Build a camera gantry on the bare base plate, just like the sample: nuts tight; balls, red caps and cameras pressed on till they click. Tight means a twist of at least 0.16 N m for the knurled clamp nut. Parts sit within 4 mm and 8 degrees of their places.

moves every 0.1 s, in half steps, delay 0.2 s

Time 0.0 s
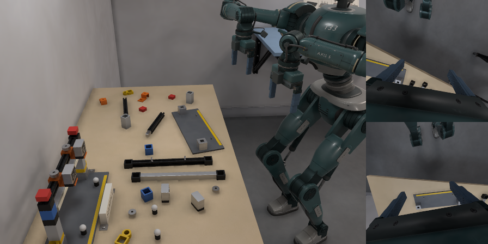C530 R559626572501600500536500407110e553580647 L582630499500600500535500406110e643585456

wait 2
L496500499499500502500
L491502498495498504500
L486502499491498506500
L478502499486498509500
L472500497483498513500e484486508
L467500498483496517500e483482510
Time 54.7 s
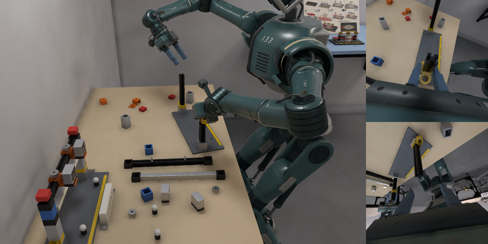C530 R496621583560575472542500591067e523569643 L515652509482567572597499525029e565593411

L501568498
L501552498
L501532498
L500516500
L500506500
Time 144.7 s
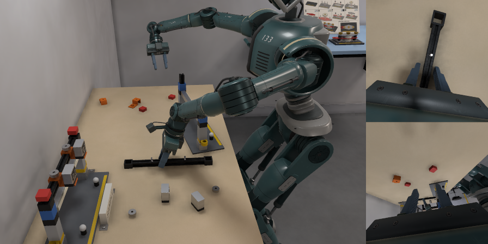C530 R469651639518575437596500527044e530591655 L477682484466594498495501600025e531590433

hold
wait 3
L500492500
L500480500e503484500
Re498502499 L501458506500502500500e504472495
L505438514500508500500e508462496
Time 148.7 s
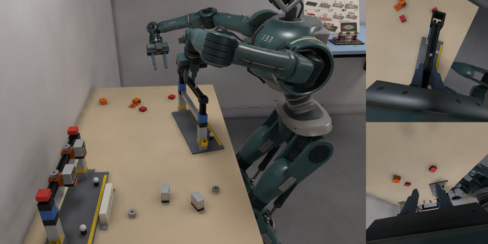C530 R469651639518575437596500527044e530591655 L503631550491594532596500527019e521567459

L500506500
L501508498
L501510498
L501510498
hold
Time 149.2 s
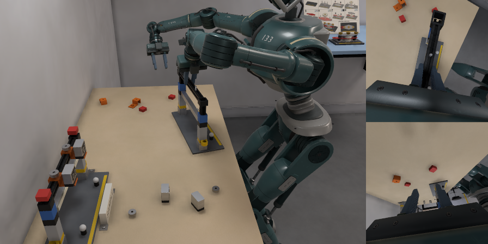C530 R469651639518575437596500527044e530591655 L503633550491594533596500527019e520568459

hold
hold
L499510502
L499522502
L500532500500502500500
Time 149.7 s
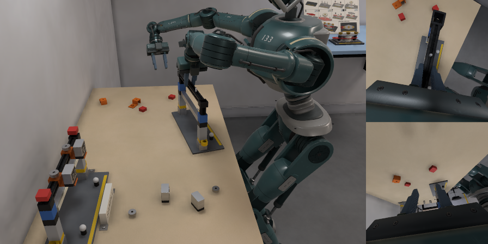C530 R469651639518575437596500527044e530591655 L503635550491594532596500527019e520569459

L500534500
L500526500
L500514500
L500506500
hold
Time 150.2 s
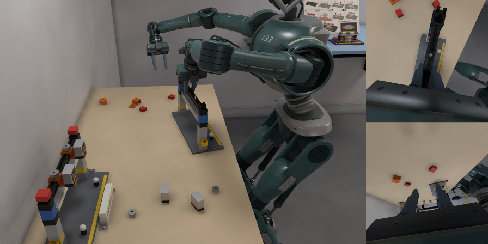C530 R469651639518575437596500527044e530591655 L503642550491594533597500526019e519573460

hold
R494506491508494503500 L500500500500500500515
R487512480516486505500
R475518464527474510500
R464524451540464517500
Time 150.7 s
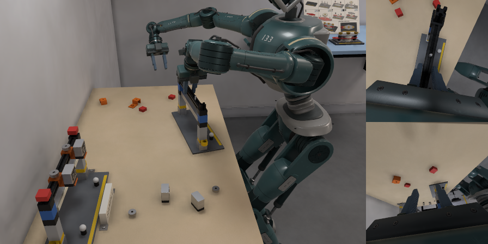C530 R468652637520579442595500532044e528591654 L503642550491594532597500526033e519573460

R455530439548456526500
R447530434550452530500
R444530431548450536500
R442530430545450541500
R443530433538454543500e477492463 L502492497
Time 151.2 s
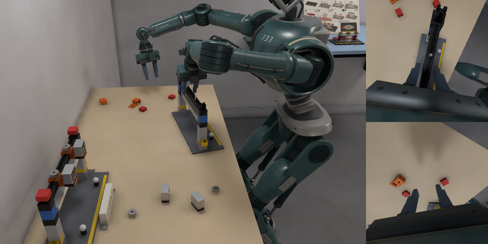C530 R455660621512598487574499567044e519584643 L503642550491594532597500526034e519573460

R444530438531458543500 L502482494
R456534452521468533500 L499468484500498500500
R468534469513478522500e487520480 L495460474500496500500
R482530487506490512500e495526494 L486462455498492499500e522478467
R491522498 L475472437496484499500
